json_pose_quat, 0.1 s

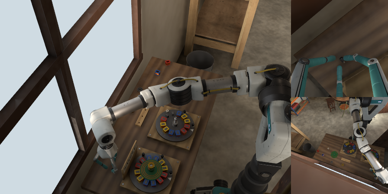R 678 103 34, 0 0 -100, -97 -23 0, 26, tips 0 -19 200, 17 10 199, -17 10 199. Base. Camera 386 757 1386, 12 -63 -77, -98 -18 0
{"arm": {"position": [0.678, 0.103, 0.034], "rotation": [0.001, -0.783, 0.622, 0.001], "gripper": 0.026, "thumb": [0.000, -0.019, 0.200], "index": [0.017, 0.010, 0.199], "middle": [-0.017, 0.010, 0.199]}, "base": [0.000, 0.000, 0.000]}

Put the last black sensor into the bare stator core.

{"arm": {"position": [0.676, 0.102, 0.033], "rotation": [-0.001, -0.720, 0.694, -0.002], "thumb": [0.000, -0.020, 0.199], "middle": [-0.016, 0.010, 0.199]}}
